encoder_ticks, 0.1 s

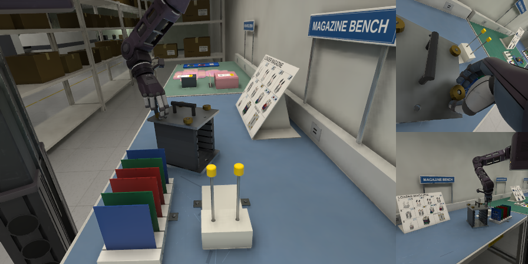R joints 80 -4 -140 110 78 -81 -151, 279 -61 184, 0 0 -100, 5 -100 0, 33, tips 12 17 105, 20 62 105, 5 62 105, -8 34 55, -18 33 50. Torso joints 928. Base. Camera 78 -677 415, 43 80 -43, 87 -49 -6
2954,2003,450,3299,2941,1123,329,33,12,17,105,20,62,105,5,62,105,-8,34,55,-18,33,50,928,0,0,2048

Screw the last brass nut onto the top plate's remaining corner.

2953,2003,451,3299,2941,1123,330,31,12,19,105,20,60,105,5,60,105,-8,34,55,-18,33,49,928,0,0,2048
